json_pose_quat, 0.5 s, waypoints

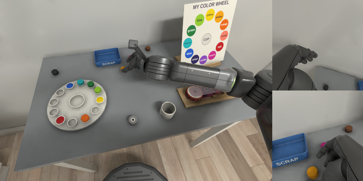R 578 7 38, 24 66 -71, 94 -34 0, 31, tips 15 15 124, 15 79 125, 7 44 74, -10 41 66, -21 40 59. L 456 375 298, 45 -55 -70, -77 -64 0, 96, tips 15 12 123, 21 -106 124, 4 -106 125, -13 -107 122, -28 -104 102. Base. Camera 151 -4 455, 57 -5 -82, -7 -100 1
{"right": {"position": [0.578, 0.007, 0.038], "rotation": [0.219, -0.757, -0.530, -0.314], "gripper": 0.031, "thumb": [0.015, 0.015, 0.124], "index": [0.015, 0.079, 0.125], "middle": [0.007, 0.044, 0.074], "ring": [-0.010, 0.041, 0.066], "little": [-0.021, 0.040, 0.059]}, "left": {"position": [0.456, 0.375, 0.298], "rotation": [0.163, 0.835, -0.394, 0.348], "gripper": 0.096, "thumb": [0.015, 0.012, 0.123], "index": [0.021, -0.106, 0.124], "middle": [0.004, -0.106, 0.125], "ring": [-0.013, -0.107, 0.122], "little": [-0.028, -0.104, 0.102]}, "base": [0.000, 0.000, 0.000]}

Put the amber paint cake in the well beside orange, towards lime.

{"right": {"position": [0.580, 0.016, 0.017], "rotation": [0.220, -0.755, -0.530, -0.318], "gripper": 0.008, "thumb": [0.015, 0.029, 0.124], "index": [0.015, 0.063, 0.125], "middle": [0.006, 0.043, 0.074]}}
